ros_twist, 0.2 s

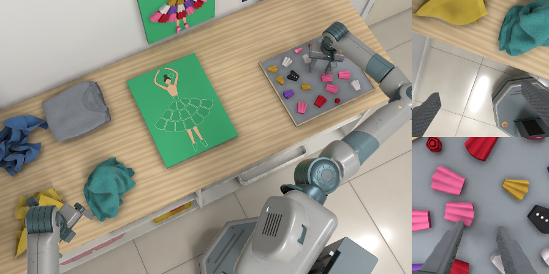R 288 -742 831, 0 0 -100, 88 47 0, 53. L 560 322 1104, 0 0 -100, 0 -100 0, 128. Base. Camera 118 228 2479, 21 -27 -94, -81 -59 -1

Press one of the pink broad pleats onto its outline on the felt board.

right_twist: {linear: {x: 0.000, y: 0.000, z: 0.000}, angular: {x: 0.00, y: 0.00, z: 0.00}}
right_gripper: {position: 0.053}
left_twist: {linear: {x: 0.000, y: 0.000, z: 0.000}, angular: {x: 0.00, y: 0.00, z: 0.00}}
left_gripper: {position: 0.128}
cmd_vel: {linear: {x: 0.000, y: 0.000}, angular: {z: 0.00}}
